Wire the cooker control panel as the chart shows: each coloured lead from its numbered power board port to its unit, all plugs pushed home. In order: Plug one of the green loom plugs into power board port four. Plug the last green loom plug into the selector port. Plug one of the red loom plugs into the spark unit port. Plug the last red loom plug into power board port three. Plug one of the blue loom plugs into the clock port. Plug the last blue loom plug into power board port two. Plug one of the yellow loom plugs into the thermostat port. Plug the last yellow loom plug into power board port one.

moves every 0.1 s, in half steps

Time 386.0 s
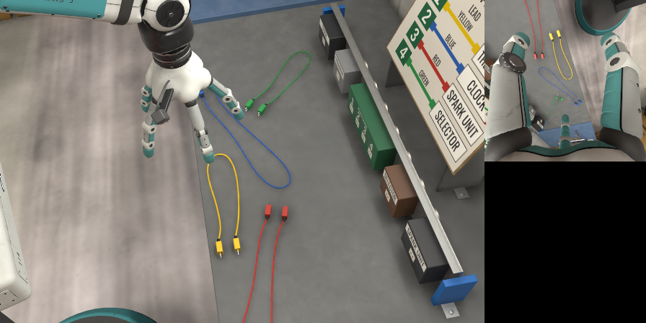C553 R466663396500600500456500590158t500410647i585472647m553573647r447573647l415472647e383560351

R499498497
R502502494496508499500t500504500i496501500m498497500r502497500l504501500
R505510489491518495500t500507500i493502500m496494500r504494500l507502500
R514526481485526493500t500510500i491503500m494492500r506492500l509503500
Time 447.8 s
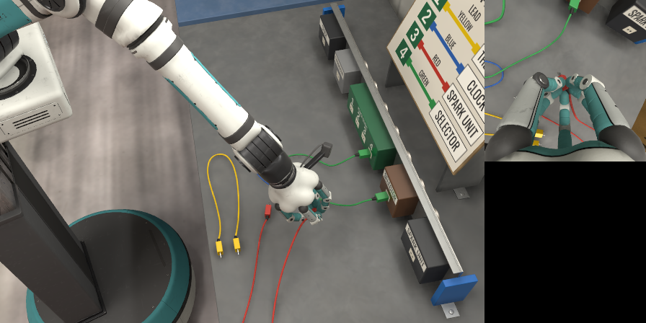C553 R524726386545589500466517407012t500487645i512496646m510511645r490511645l488496646e429598414

R544492471473518477500
R547496470473516477500
R549500469473516477500
R551504469474516475500
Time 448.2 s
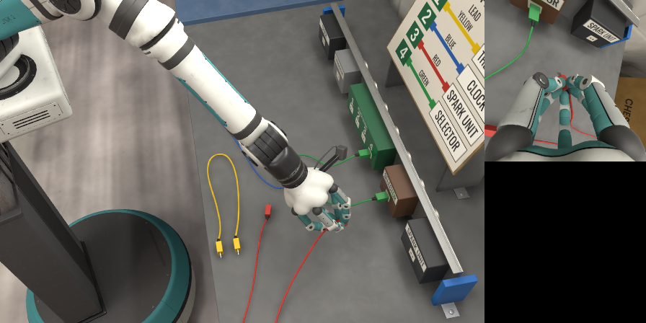C553 R536726378558578478457506410012t500487645i512496646m510511645r490511645l488496646e433602416

R548506471474516475500
R548508473476516474500
R547514474477516472500
R545518476477514472500
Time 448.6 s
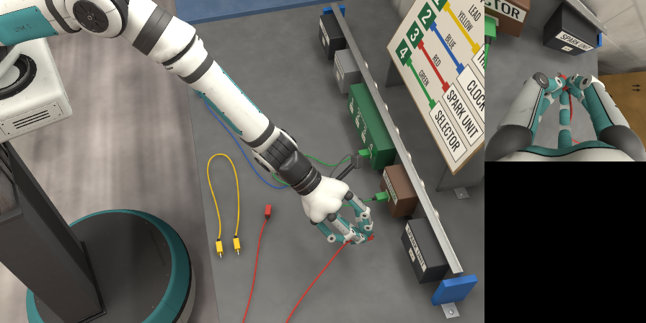C553 R547728371567561458447500415012t500487645i512496646m510511645r490511645l488496646e439612418

R542520479477514472500
R539524482477514472500
R536528486478512470500
R530528490478510470500
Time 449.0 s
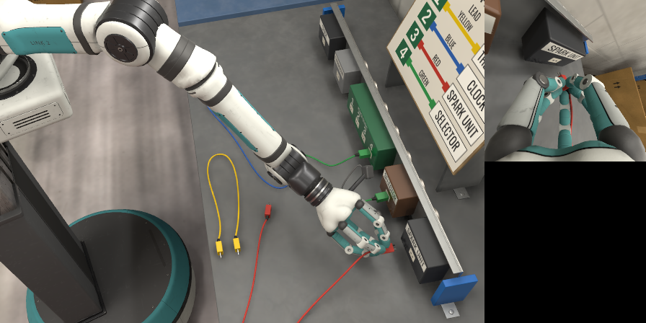C553 R556733367573538443439498421012t500487645i512496646m510511645r490511645l488496646e445629420

R523528492479510471500
R516526496483508474500
R511522499486506477500
R508516502491504483500
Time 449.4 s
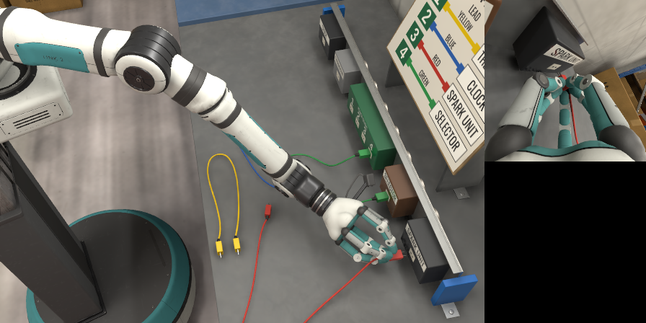C553 R560737366574518435434501425012t500487645i512496646m510511645r490511645l488496646e447648422

R503512503493504488500
R500506500495502490500
R498502499
R498500499499500498500
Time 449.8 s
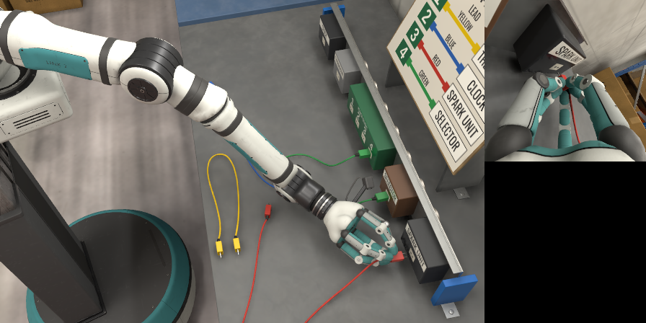C553 R561739366574512434434502425011t500487645i512496646m510510645r490511645l488496646e447656423

hold
hold
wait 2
R503496503501500502500
R508496502503502503500
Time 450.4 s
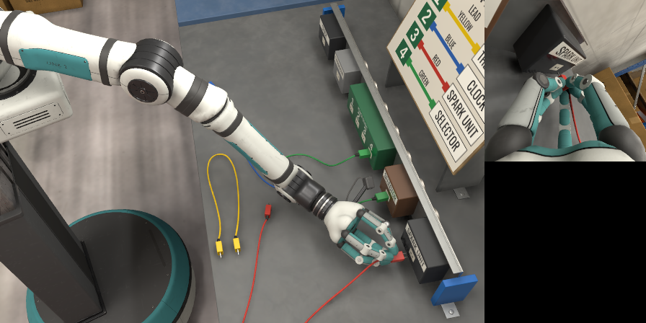C553 R561739366574512434433502425011t500487645i512496646m510510645r490511645l488496646e447657423

R508496502
R506498502
R506498502
R505498504
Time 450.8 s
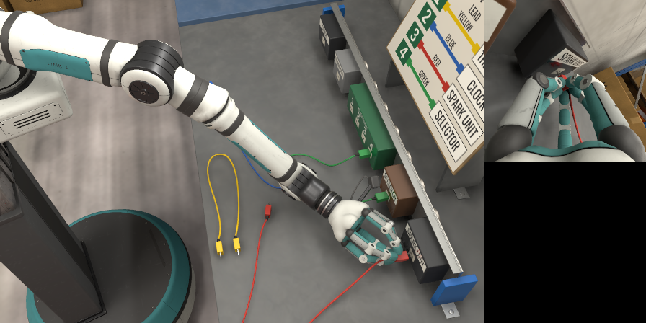C553 R563739366574513434433502426011t500488645i512496646m510510645r490510645l488496646e447659424

R505496504
R509496505t500504498i489503494r507493496l510503495
R513498506t500501500i493501496m495495497r505496498l507501497
R517498507
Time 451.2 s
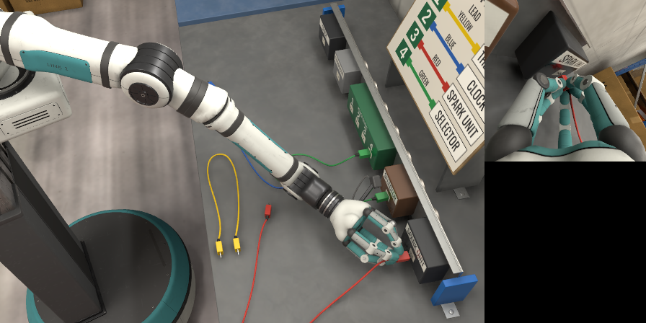C553 R564739366573513433432502427012t500489644i512498646m510512646r490512646l487498646e447661424

R516498509t500501500i492501496m494494496r505494496l508501496
R518496510
hold
R511496505
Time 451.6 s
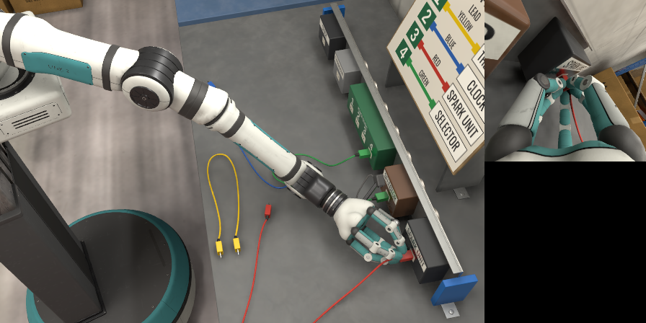C553 R566739367573513433432502427013t500489644i512498646m510513646r490512646l487498646e446663425

R505496504
R501496502
Ri492501496r506493496
R501496502t500502499i491501495m493492495r507492495l510501495
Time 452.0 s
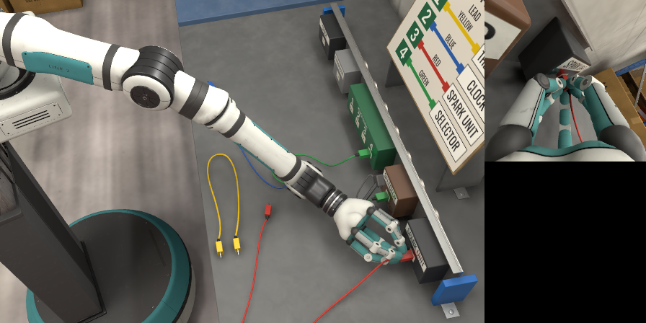C553 R566740367573513433432502427012t500489644i512498646m510513646r490512646l487497646e446663425

Rt500503498i489502494m492491494r508491494l511502494
Rt500504498i488502493m492490494r508490493l512502493
Rl513503493
R499494502
R496494501t500501500i493501496m494493496r506494496l508501496
R494494500
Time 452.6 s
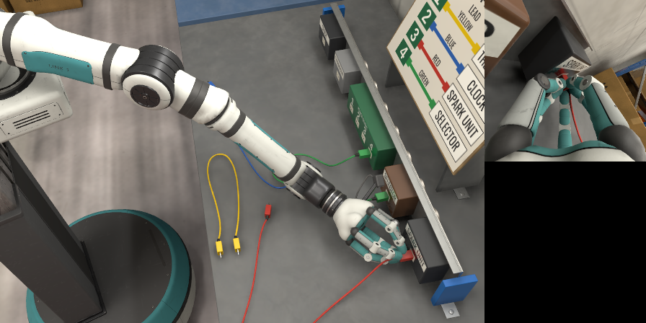C553 R566739367573513433433502426011t500490644i512497646m510512646r490511646l487497647e447662425

Ri492501496
Rt500499500i496501497m496497497r504497497l505501497
R495494503t500494501i502499499m500501499r501502499l499499499
Rt500491501i507497500m502505500r499505500l495498499
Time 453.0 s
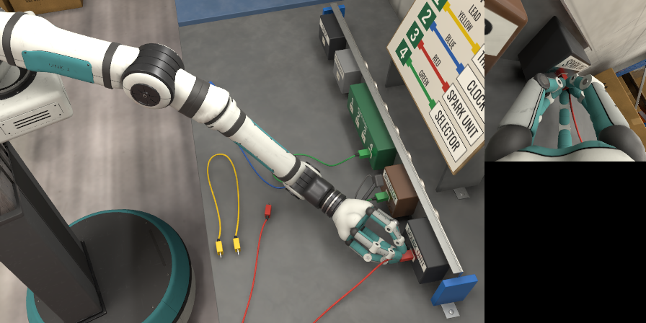C553 R565739367574513434433502426012t500488645i512497646m509511646r490511646l486496647e447661425

R495496503t500492502i507497501m503506501r498506501l494498500
Rr499506501
R496498501m501502501r499505501l497499501
Rr500505501
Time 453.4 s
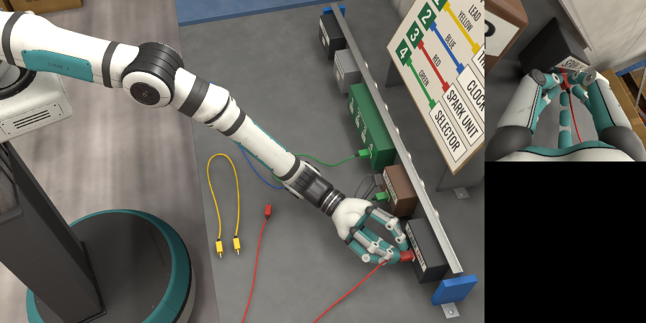C553 R565739367574513434433502426024t500480647i519494647m512516646r488515646l481494647e447660425

hold
hold
R491496508
R487496515
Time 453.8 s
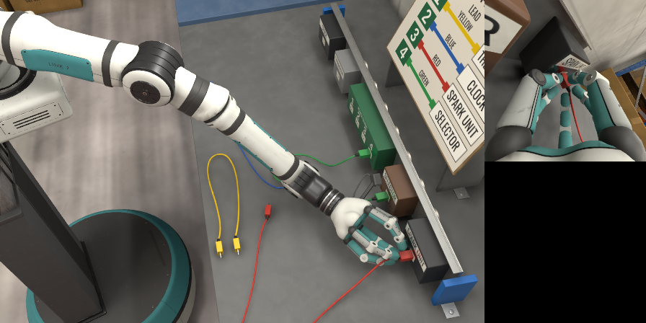C553 R564739368574513434433502426026t500480647i519494647m512516647r487518647l481494647e447659425

R482494520r501501500
R475486520
R468474517r501498500
R464462514499500502500
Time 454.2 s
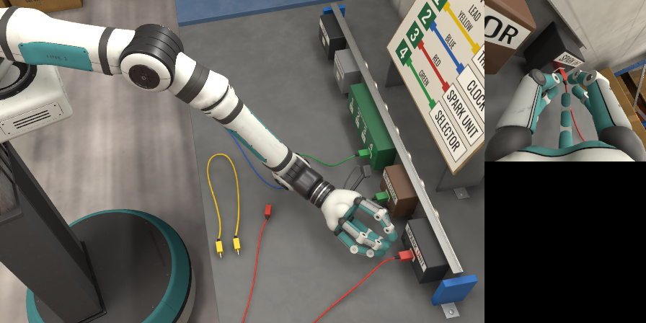C553 R559736372574513434433502426026t500480647i519494647m512516647r488518647l481494647e448651426

R467466511505496512500r500497500
R475474507512494522500
R474478505516492530500
R469480505517490532500
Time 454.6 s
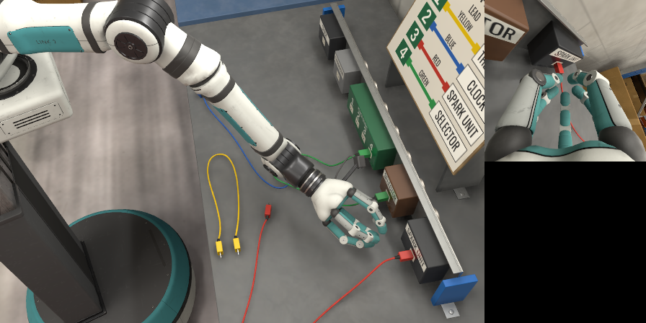C553 R553731374573532440437497422024t500480647i519494647m512516647r488516647l481494647e447633425

R463480506520490531500
R458482508521490529500
R453484509521488529500
R450488508521488529500
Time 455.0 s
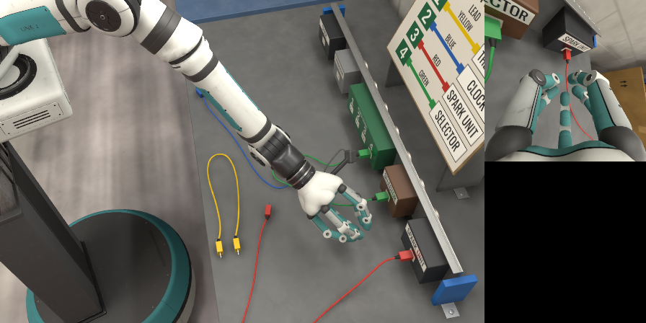C553 R544729376568555452445496417024t500480647i519494647m512516647r488516647l481494647e441615422

R447490509522488530500
R445492509523486528500
R443492510524486526500
R439496509524486526500
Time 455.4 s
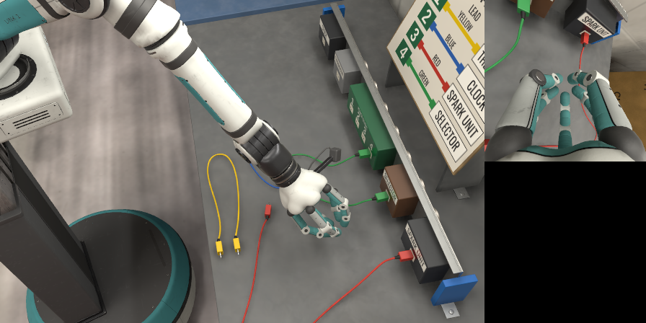C553 R532728379559575470454500411024t500480647i519494647m512516647r488516647l481494647e435603419

R438498511525486526500
R439502509526486525500
R439504509527486523500
R439506509527486523500
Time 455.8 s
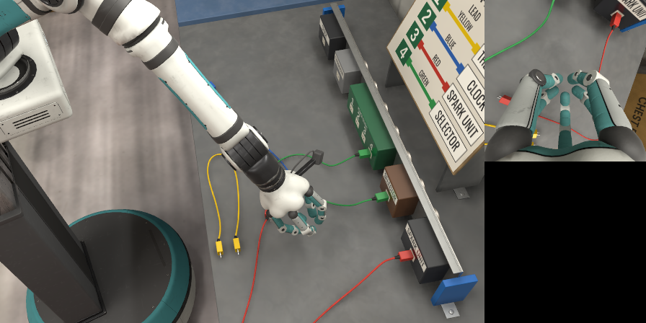C553 R518729381546588491462510408024t500480647i519494647m512516647r488516647l481494647e429597415

R441508507529486521500
R445512509529486521500
R450512508530484519500
R452512508530484517500
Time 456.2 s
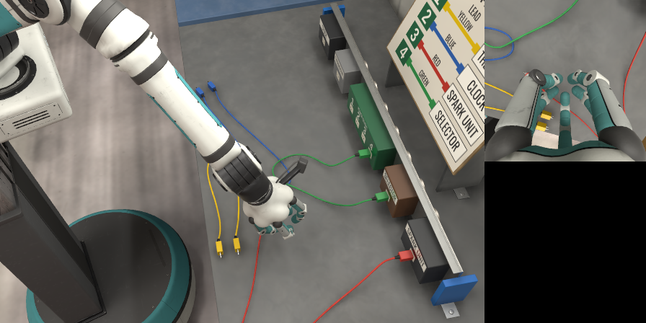C553 R506732384532593515470525408024t500480647i519494647m512516647r488516647l481494647e426597409

R456514508531484516500
R462516507531484515500
R469518505530482513500
R475518505528482511500
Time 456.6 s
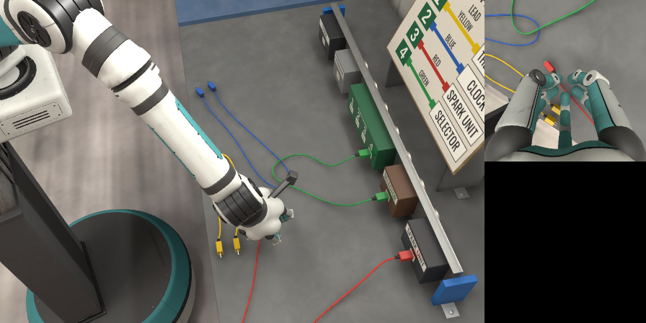C553 R499736386519590539478542412024t500480647i519494647m512516647r488516647l481494647e427605401

R482516505527484508500
R486514504522486504500
R493510504516488503500
R495508503512490502500
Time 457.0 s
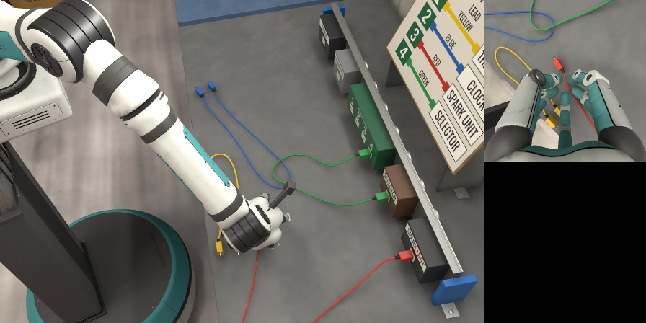C553 R497739387511584553485555417024t500480647i519494647m512516647r488516647l481494647e429614396

R498504501508494502500
R498502501506498502500
hold
hold
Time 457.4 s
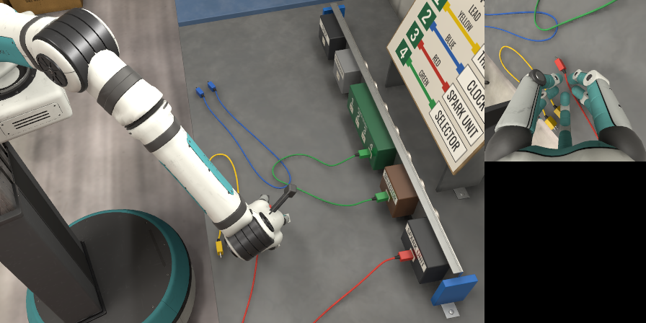C553 R496739388509582557486557419024t500480647i519494647m512516647r488516647l481494647e430618395

hold
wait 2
R503504530499498498500
R508512559
R506522556
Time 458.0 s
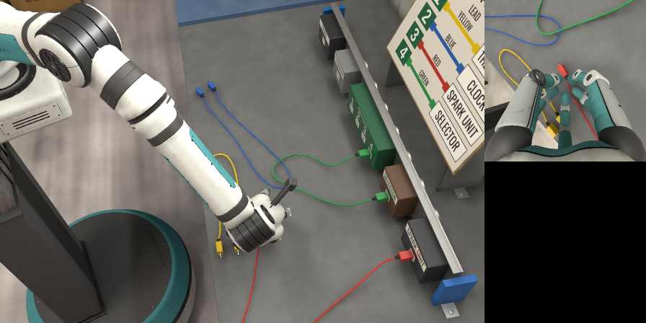C553 R498741394510582556487557419024t500480647i519494647m512516647r488516647l481494647e431617398

R502528534
R501526517
R500520508
R496514505
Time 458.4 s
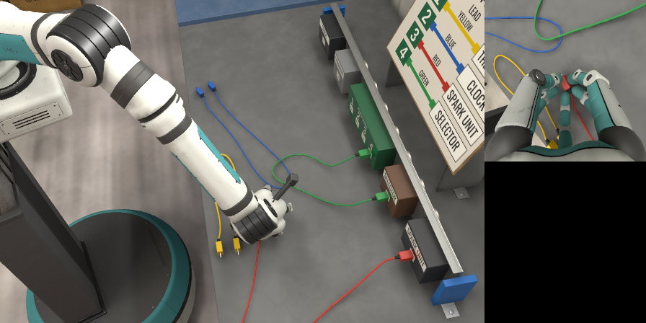C553 R498747399509582556487557419024t500480647i519494647m512516647r488516647l481494647e433620399

R497508503t500503500i498501500m499498500r502498500l502501500
R498506501t500506500i495502500m497496500r504495500l505502500
R498508501m497496500
R498506501500498500500t500506500i494502500m497496500r502498500l506502500
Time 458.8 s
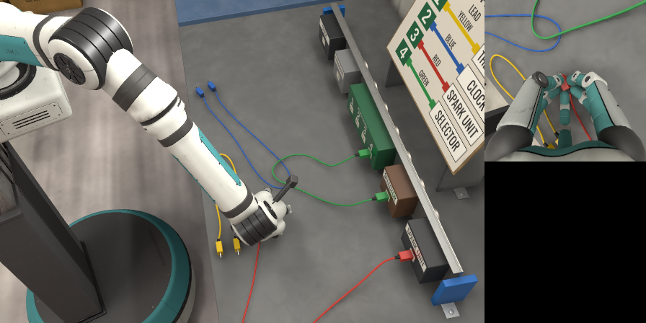C553 R499749399510582556487557419016t500483648i516495647m510513647r490512647l484495647e434622399

Rt500501499i494502500m500502500r500501500l506502500
Ri494502499l506501499
Rt500503498i497501499m498500499r502499499l502500499
Rt500508497i494502496m495495498r505495497l505501497
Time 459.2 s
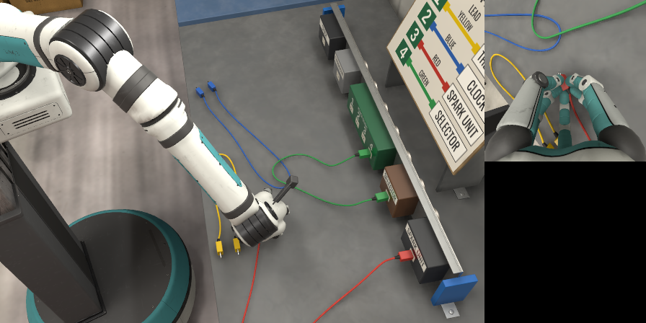C553 R499749399509582557488557419016t500483647i513496648m510513646r490512647l487496647e434622399

Rt500511496i489503493m492491496r508492495l510503494
Rt500509496i491502494m494493496r507493495l508503495
R497500503t500509496i491502495l508502495
R497496503
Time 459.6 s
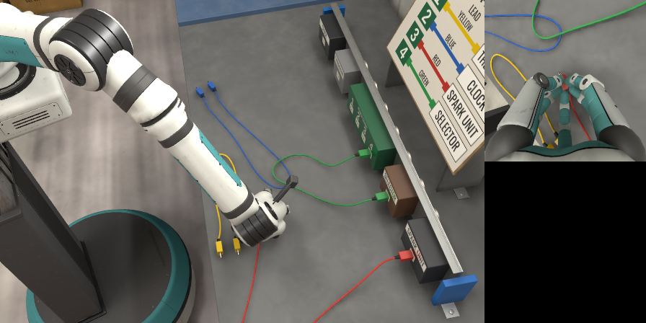C553 R499748399509582557488557419014t500485648i513496647m510511647r490511647l488496647e434622399

R498484501t500509496i490503495m494493495r507493495l509502495
R496472501t500509495i489503493m493492494r508492494l510503494
R496464501t500509496i488504493m492491494r508491494l511504494
R498462501t500509495i487504492m491490493r509490493l513504492
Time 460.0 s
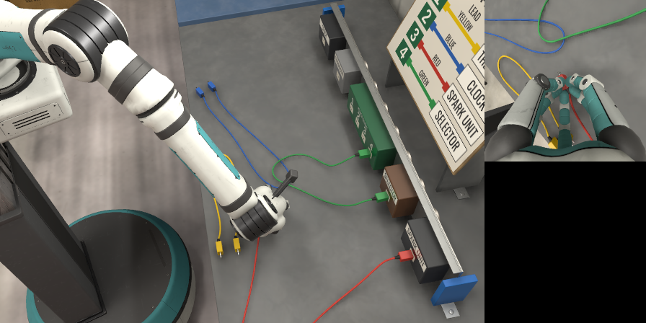C553 R498743399509582556488557419012t500488646i512496647m509511646r490511647l488496647e433618400

R498470501
R498478501
R498486501
R500490500
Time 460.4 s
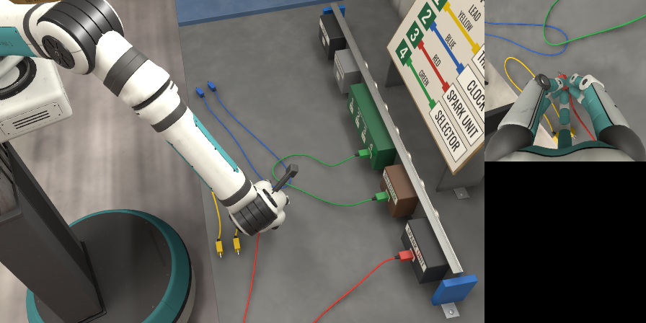C553 R498739399509582556488557419011t500488646i512496647m509511646r490510647l488496647e432614401

hold
hold
hold
R499484504490510497500
R500472508481520492500
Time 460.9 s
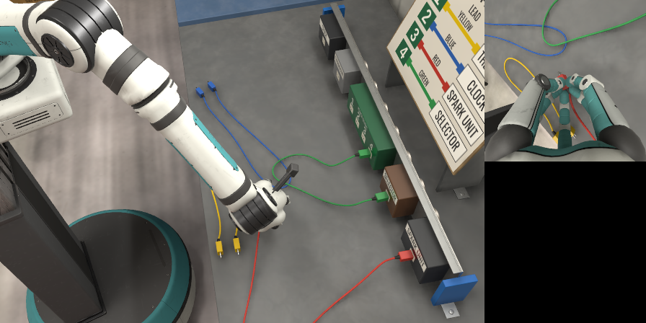C553 R499738399511584554486555418011t500488646i512496647m509511646r490510647l488496647e431612402

R504464516474522490500
R510466524472520489500
R519468529470520487500
R523472534470518487500
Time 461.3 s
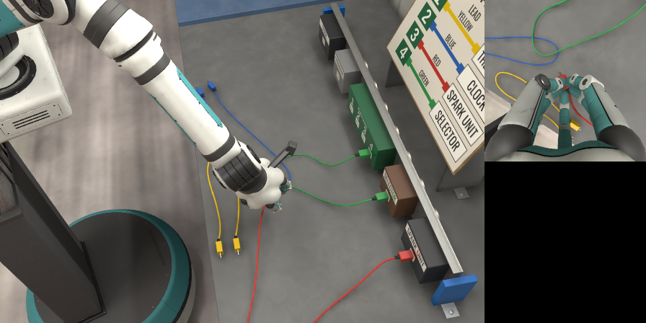C553 R502731403526591533476539411011t500488646i512496647m509511646r490510647l488496647e427596411

R528474540469516484500
R532478545470514483500
R537482551470512481500
R540486554470512481500
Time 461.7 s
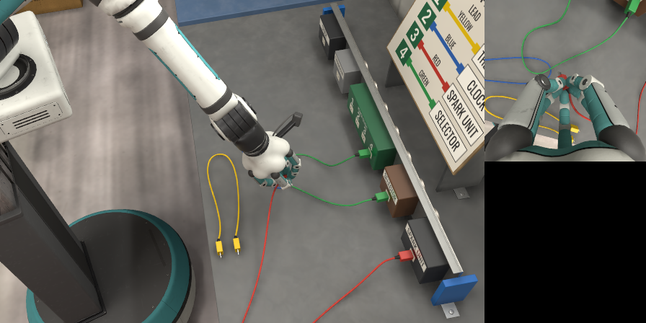C553 R510727412540591509470522407011t500488646i512496647m509511646r490510647l488496647e426589424

R544490557471510479500
R547492558471510477500
R547498558471510477500
R549500559472510475500
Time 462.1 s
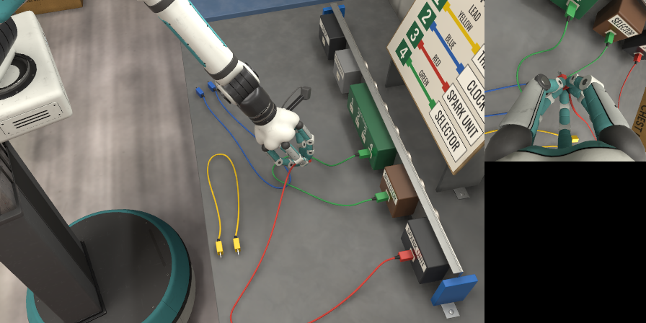C553 R521726423553583486465507407011t500488646i512496647m509511646r490510647l488496647e429590437

R550504557475510474500
R548508554475510472500
R545512551477510472500
R542516548477512472500
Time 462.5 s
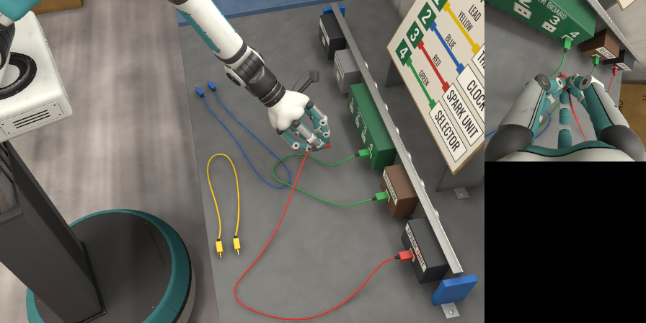C553 R532727435566567467458497409011t500488646i512496647m509511646r490510647l488496647e436599450

R540518541478512470500
R537522536479512471500
R534524531482514470500
R529526528482514470500
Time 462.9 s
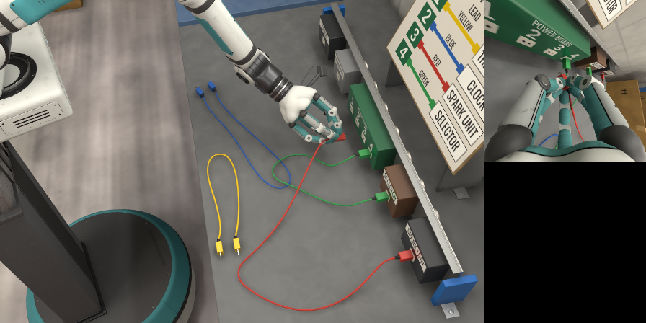C553 R541731443574546451448494415011t500488646i512496647m509511646r490510647l488496647e442616462

R525526522484512470500
R521526515486512471500
R516522509489512474500
R509518505490510476500
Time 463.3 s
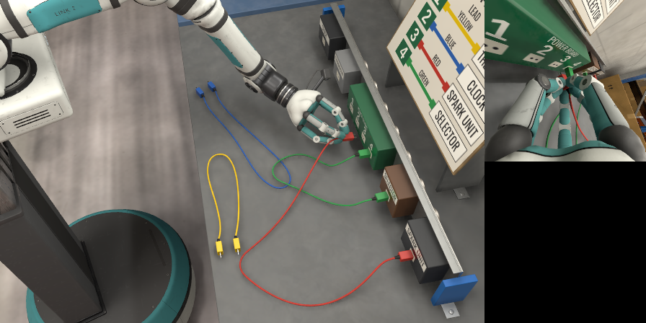C553 R546737446576524440439497421011t500488646i512496647m509511646r490510647l488496647e446635468

R505514504493508481500
R504510501496506486500
R502504501
R500504500499500496500
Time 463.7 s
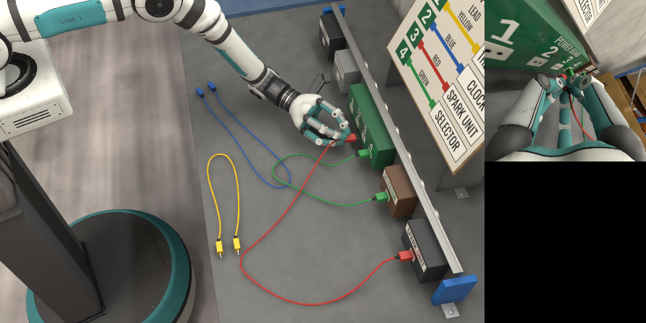C553 R547739447575514436435500424011t500488646i512496647m509511646r490510647l488496647e446645470

hold
hold
R499498498
hold
hold
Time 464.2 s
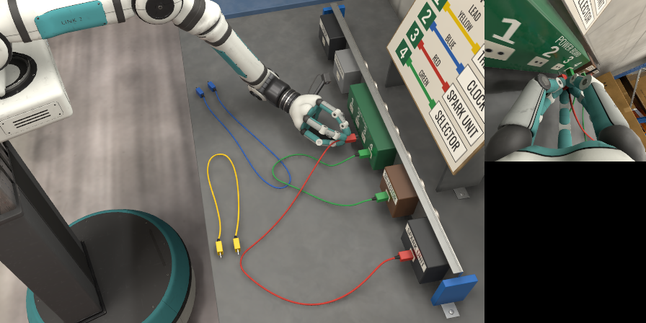C553 R547739447576513436435501424010t500488646i512496647m509511646r490510646l488496647e446646470

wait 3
R499498498
hold
hold
R499498498
hold
R501498498500502500500
R505498497498504499500
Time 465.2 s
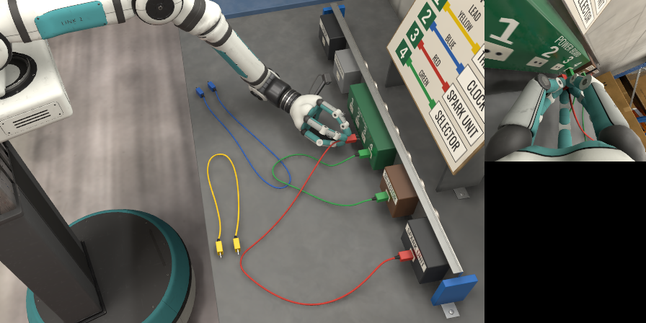C553 R548739446575513435435501424010t500489646i512496647m509511646r490510646l488496647e446646470

R509498498496504499500
R509498498
R506498500
R504498499
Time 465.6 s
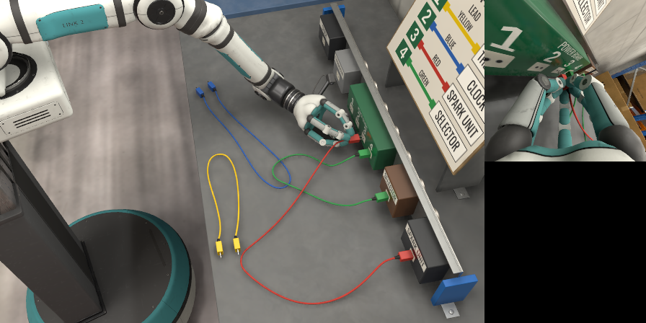C553 R550739446574511434433500425010t500489646i512496647m509511646r490510646l488496647e446649470

R506498500
R508498500
R510498501
R514498502
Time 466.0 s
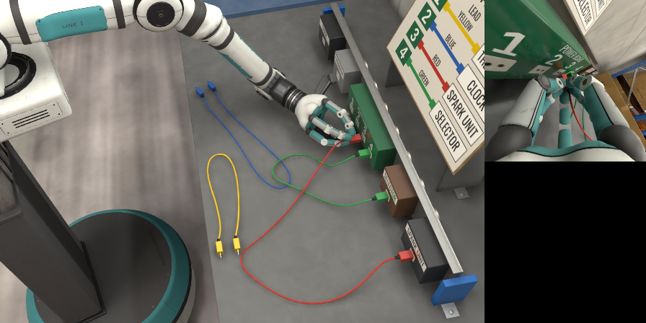C553 R551739447574511434433500426010t500489645i512497647m509511646r490511647l488497647e446651470

R517498505
R517500505t500505498i489502494m493492494r508491494l511502494
R519498506t500502499i492501496m494493496r507493495l509501496
R517498505
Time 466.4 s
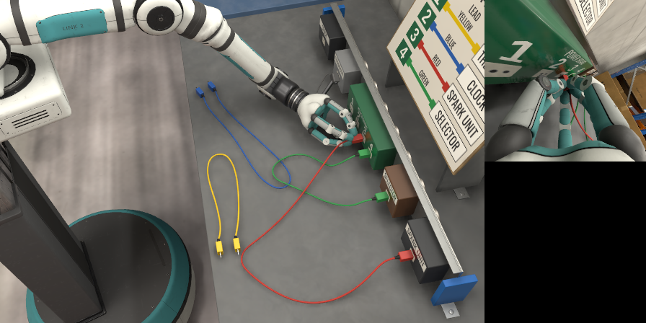C553 R552740447573511433433500426011t500491645i512499646m510513647r490512647l487498647e445653470

hold
R504496499t500502499i491500495m494491495r507492494l509501495
R502496499r507491494
R502496499t500503498i489501494m493490494r508490494l511501494
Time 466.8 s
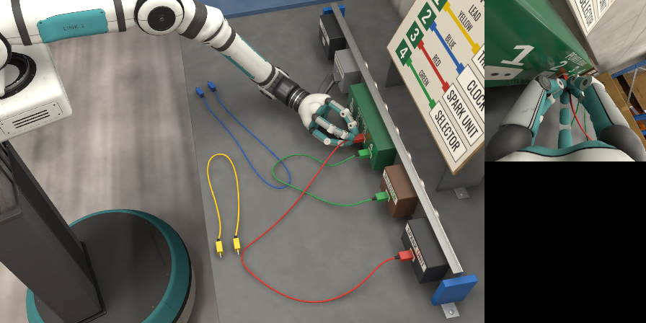C553 R553740447574511433433500426011t500491645i512498647m510513647r490512647l488498647e446653470

Rt500504497i488502493m492489493r509490493l512502493
Rt500505497i487502493m491489493r509489492l513502492
hold
R502496499
R499494498
R495494496t500503499i490501495m493491495r507492495l510502495
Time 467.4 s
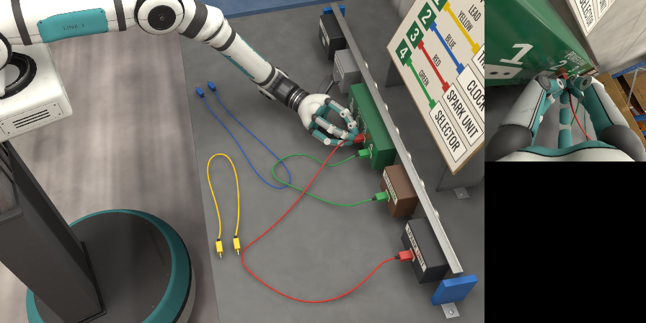C553 R553740447574511434433500425010t500490645i512498647m509512647r490511647l488497647e446652470

hold
Rt500502499i492501496m494494496r507494496l508502496
R496496499t500500499i495501497m496497497r505497497l505501497
Rt500494500i502499498m500502498r501502498l499499498
